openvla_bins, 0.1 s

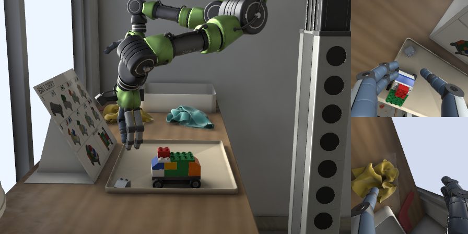R -231 -234 1968, -59 78 23, -77 -62 13, 126, tips 0 -75 146, 12 74 147, -12 74 147. L -121 60 1208, 0 98 22, -43 -20 88, 44, tips 0 31 145, 12 -30 147, -12 -30 147. Base. Camera 453, 1 -98 -22

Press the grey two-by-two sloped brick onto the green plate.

128 128 128 128 128 128 255 128 128 128 128 128 128 128 128 128 125 130 128 128 100 121 89 128 128 128 128 128 128 128 128 128 128 128 128
